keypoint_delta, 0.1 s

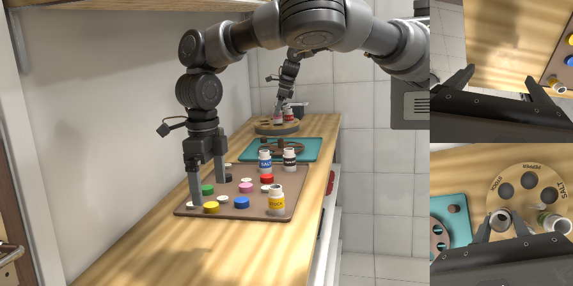R 253 398 1891, -33 94 8, 22 0 97, 43. L -43 322 815, 0 100 0, 39 0 92, 110. Base. Camera 504, -3 27 96, 100 10 0

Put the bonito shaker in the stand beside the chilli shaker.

R500503500502500510497500491 L500500500 B500500500
